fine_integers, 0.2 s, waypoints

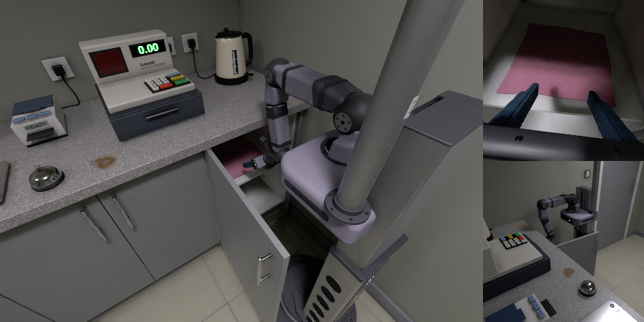R 504 -13 632, 74 -2 -67, -3 -100 0, 90. Camera -197 483 1396, 64 -39 -66, -55 -84 -4
50393,-1294,63176,28619,-376,12693,9001

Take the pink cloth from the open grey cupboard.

53114,-1556,59287,27969,-369,14048,9001
